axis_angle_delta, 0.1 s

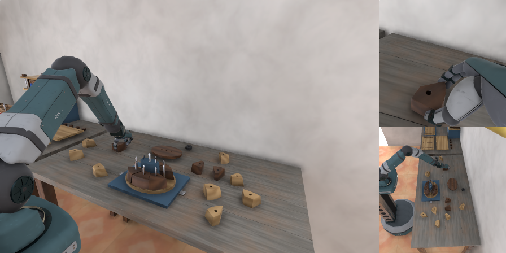R 708 281 34, 10 47 -88, 98 -20 0, 56, tips 15 12 124, 24 81 126, 6 84 125. Base. Camera -89 -432 514, 88 34 -34, 37 -93 3

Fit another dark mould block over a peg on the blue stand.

position: 0.0 0.0 0.0; rotation: -0.57 -0.12 -0.82 0.2; gripper: 4.0; thumb: 0.1 1.7 -0.2; index: -0.1 -0.8 -0.1; middle: 0.0 -1.0 -0.2
base: 0.0 0.0 0.0
